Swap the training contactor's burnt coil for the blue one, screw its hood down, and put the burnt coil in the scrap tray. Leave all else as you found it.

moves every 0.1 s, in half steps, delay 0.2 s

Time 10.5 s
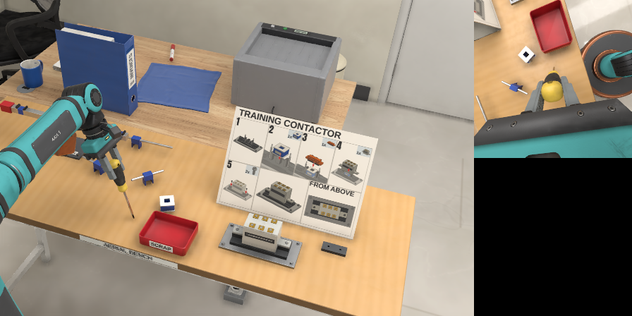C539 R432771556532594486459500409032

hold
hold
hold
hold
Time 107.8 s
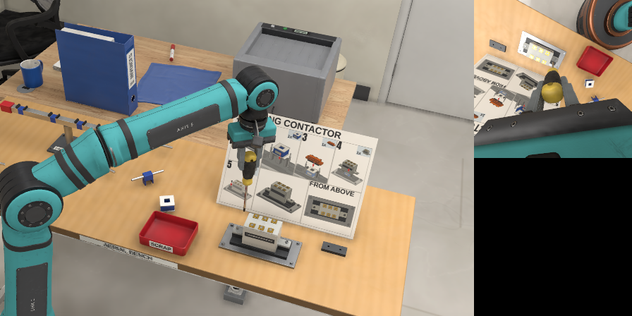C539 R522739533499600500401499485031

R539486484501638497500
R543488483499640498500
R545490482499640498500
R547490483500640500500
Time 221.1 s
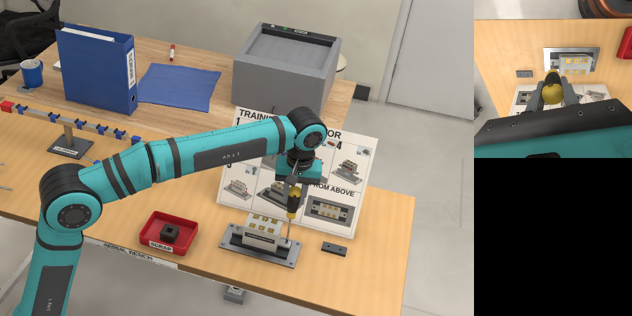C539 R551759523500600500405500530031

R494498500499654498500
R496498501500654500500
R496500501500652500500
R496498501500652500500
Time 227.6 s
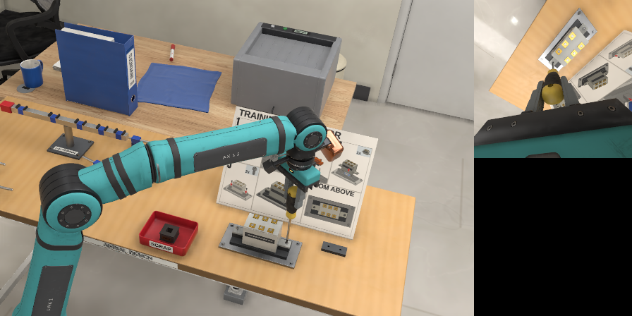C539 R551759524500600500456500590031

R498500501500592500500
R496500501500588500500
R498500501500588500500
R498500501500588500500
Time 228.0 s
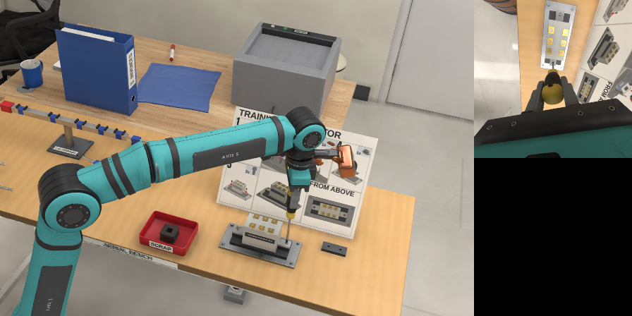C539 R551759524500600500506500600031

R498500501500588500500
R498500501500586500500
R498500501500586500500
R498500501500588500500
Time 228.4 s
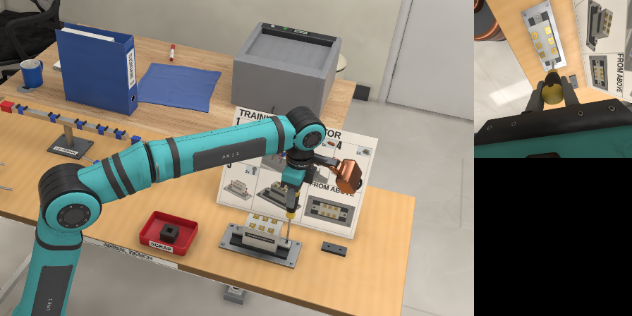C539 R551759524500600500550500586031

R498500501500588500500
R498500501500588500500
R497500499500584500500
R497500499500562500500
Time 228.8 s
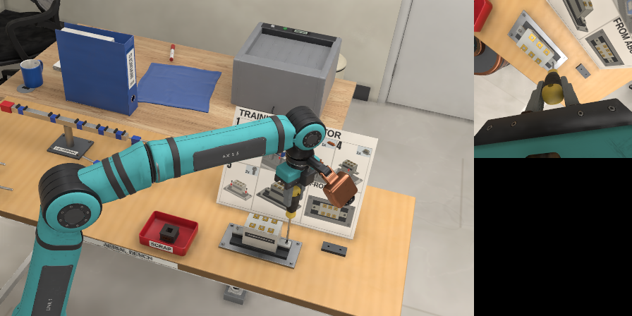C539 R551759524500600500583500555031

R497500499500538500500
hold
hold
hold
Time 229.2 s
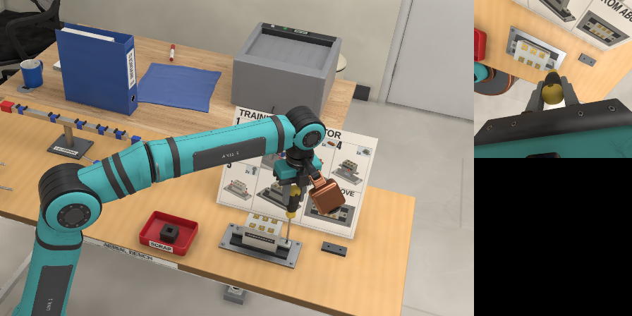C539 R551759524501600500595499532031

hold
R497480499
R497460499500498500500
R496438500500470500500
R493416499501434497500
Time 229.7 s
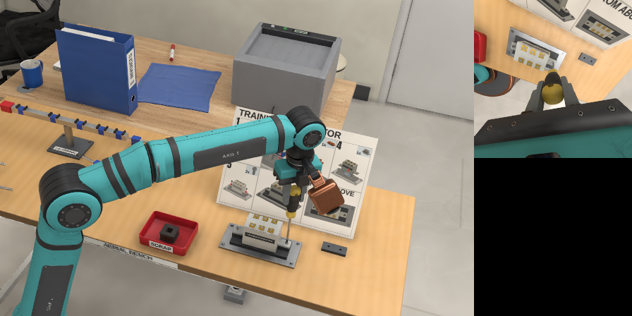C539 R551759524500600500595501531031

R489420500502400499500
R490432502500380500500
R484438504500372500500
R478440504500368500500
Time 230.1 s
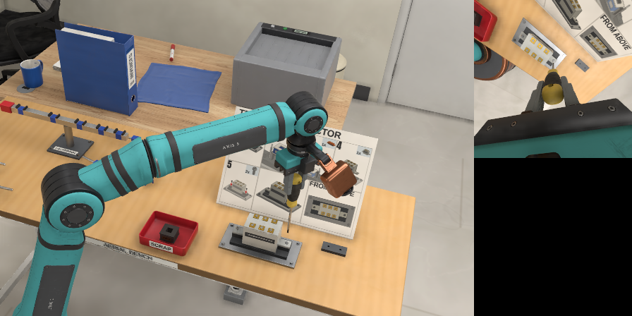C539 R550747524500600500573500568031

R473444507500368500500
R469450508500368500500
R463456510500368500500
R458460513500368500500
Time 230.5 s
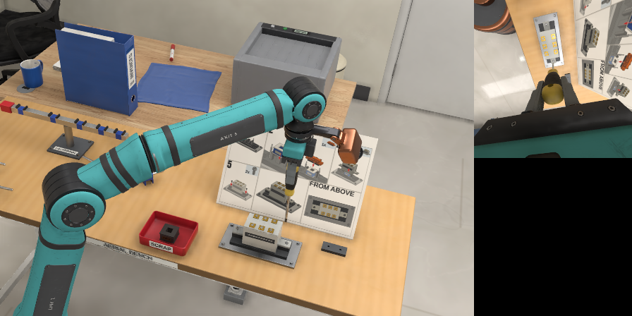C539 R547738526500600500510500599031

R449464514500366500500
R444470516500366500500
R438476518500366500500
R436482519501368502500
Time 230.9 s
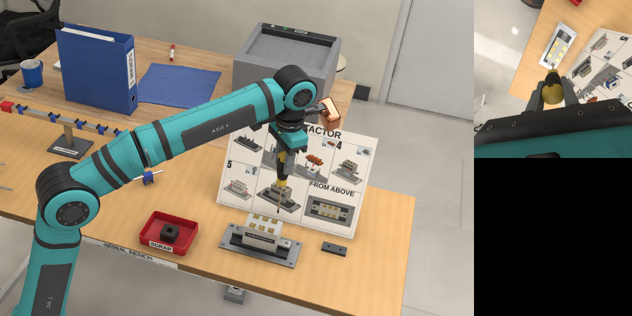C539 R540733528501600499442501581031

R435490520501366502500
R436494519501366502500
R440504517501366502500
R446510517501368502500
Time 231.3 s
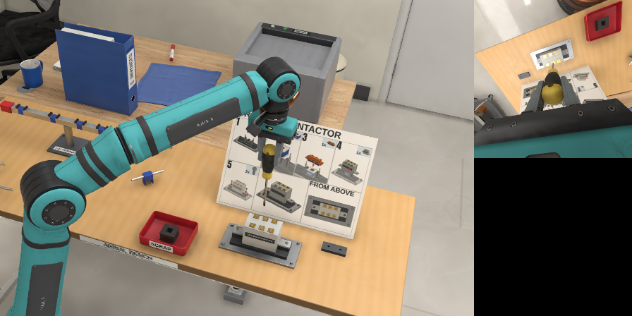C539 R531731531501600500402501522031

R452518515500368500500
R458524513500366500500
R462530508500366500500
R467536509500366500500
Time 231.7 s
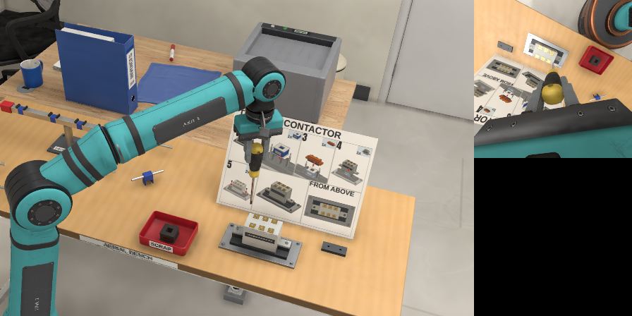C539 R523734534501600500412501452031

R473542507498366501500
R478546504498368501500
R484550504498376501500
R488550503498388501500
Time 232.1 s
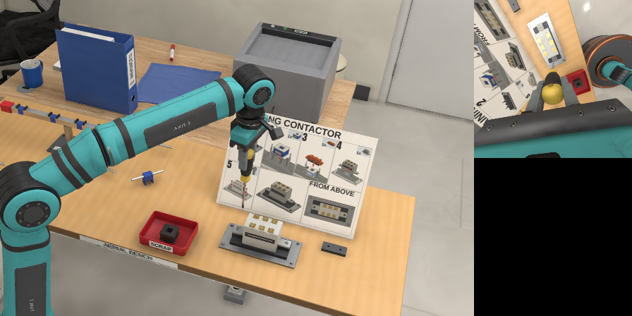C539 R519741535501600500467500406031

R492550501500412500500
R494548500500436500500
R496542500500462500500
R497534499
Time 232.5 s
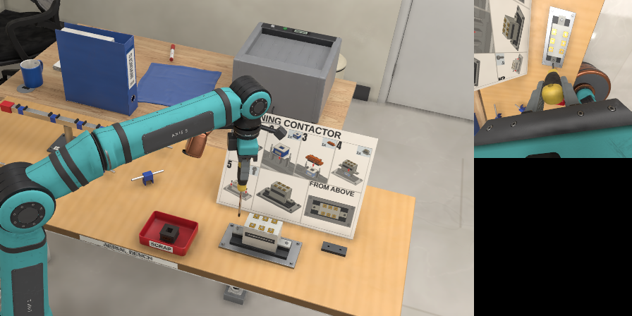C539 R518749535500600500519500402031

R497520499
R497510499
hold
hold
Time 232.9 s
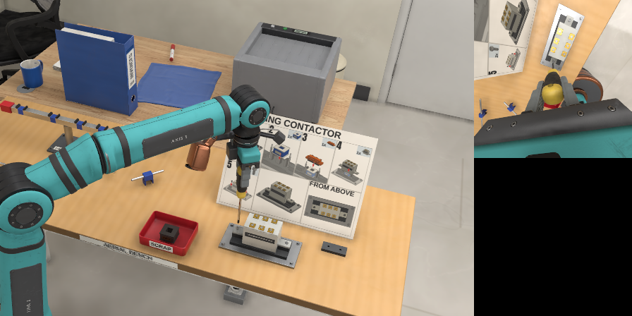C539 R518754535500600500528500404031

R497498499
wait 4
R495506498
R495516498500498500500
R495522498
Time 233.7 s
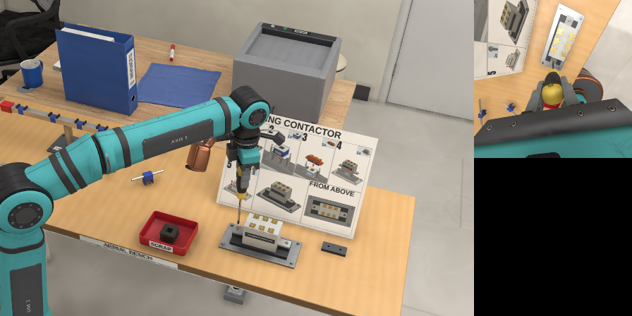C539 R518754535500600500527500404031

R495520498
R497514497
hold
R497500499
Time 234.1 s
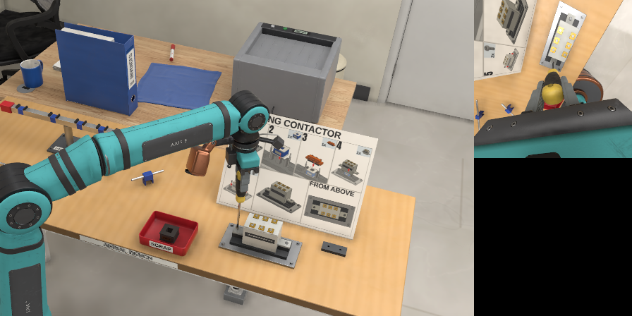C539 R518758535500600500528500404031

hold
hold
R497502499500544500500
R497502497500590500500
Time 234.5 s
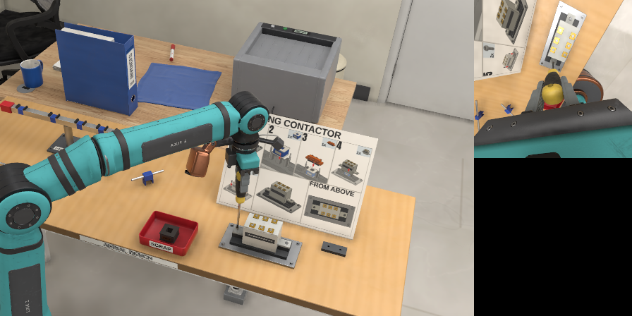C539 R518758535500600500528500404031

R497502497500628500500
R497502497500646500500
R497502497500652500500
R497502497502654499500
